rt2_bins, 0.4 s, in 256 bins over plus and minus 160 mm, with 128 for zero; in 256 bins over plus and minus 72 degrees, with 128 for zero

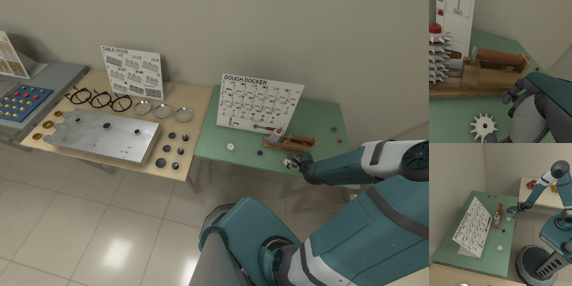R 466 162 60, 1 29 -96, 100 -5 0, 36, tips 15 12 112, 15 82 113, 6 43 74. Base. Head 50 62. Camera -18 222 763, 30 36 -88, 76 -65 0

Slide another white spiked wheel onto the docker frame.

0 124 118 111 127 128 127 160 128 128 128 128 128 128 128 128 128 128 128 128 128 128
